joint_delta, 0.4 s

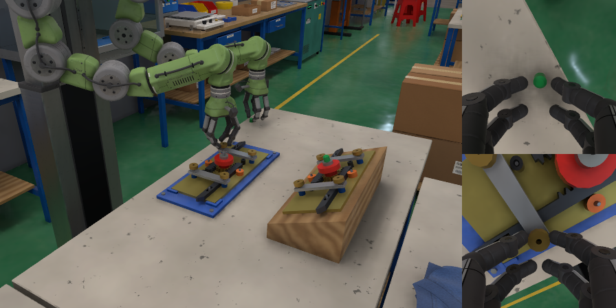R joints -36 1 56 49 131 134 -73, 458 83 59, 0 0 -100, -50 -87 0, 21, tips 19 -18 147, 18 19 146, -18 11 144, -18 -10 144. L joints 33 -21 69 54 45 -127 -20, 412 413 22, 0 0 -100, -85 53 0, 25, tips 18 21 147, 18 -21 147, -18 -21 146, -18 21 147. Torso joints 706. Base. Camera 1057 -899 598, -44 77 -45, 87 50 0

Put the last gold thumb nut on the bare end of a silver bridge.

R499500499501501498502508t500497500i500504500m500505500r500495500 L501502489501492512491501t500500500i500500500m500500500r500500500 B500500500
